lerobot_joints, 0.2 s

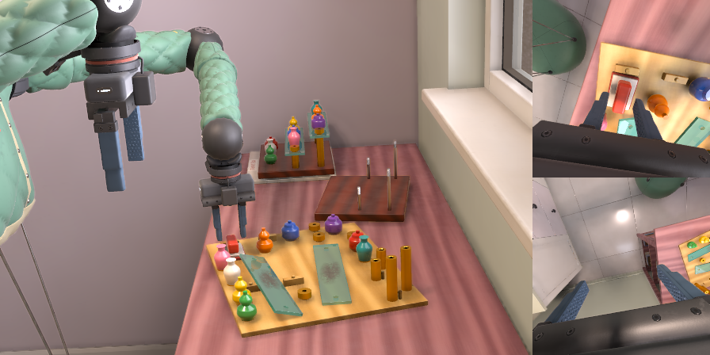R joints 147 87 -124 123 -75 108 -143, 524 -526 1180, 0 0 -100, 0 100 0, 110. L joints 85 45 -104 127 76 -78 6, 571 118 821, 0 0 -100, 98 21 0, 40. Torso joints 639. Base. Camera 755 -1461 1463, -6 95 -31, 100 4 -7
{"right_j1.pos": 147.4, "right_j2.pos": 87.0, "right_j3.pos": -123.8, "right_j4.pos": 122.9, "right_j5.pos": -74.7, "right_j6.pos": 108.0, "right_j7.pos": -142.6, "right_grip.pos": 100, "left_j1.pos": 84.6, "left_j2.pos": 45.2, "left_j3.pos": -103.7, "left_j4.pos": 126.9, "left_j5.pos": 75.9, "left_j6.pos": -78.1, "left_j7.pos": 5.9, "left_grip.pos": 36, "t1.pos": 639.1, "forward.pos": 0.0, "left.pos": 0.0, "turn_left.pos": 0.0}

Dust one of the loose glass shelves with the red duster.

{"right_j1.pos": 147.4, "right_j2.pos": 87.1, "right_j3.pos": -123.7, "right_j4.pos": 122.9, "right_j5.pos": -74.7, "right_j6.pos": 108.1, "right_j7.pos": -142.6, "right_grip.pos": 100, "left_j1.pos": 83.3, "left_j2.pos": 44.9, "left_j3.pos": -104.2, "left_j4.pos": 126.3, "left_j5.pos": 74.2, "left_j6.pos": -77.4, "left_j7.pos": 6.0, "left_grip.pos": 36, "t1.pos": 639.2, "forward.pos": 0.0, "left.pos": -0.1, "turn_left.pos": 0.0}
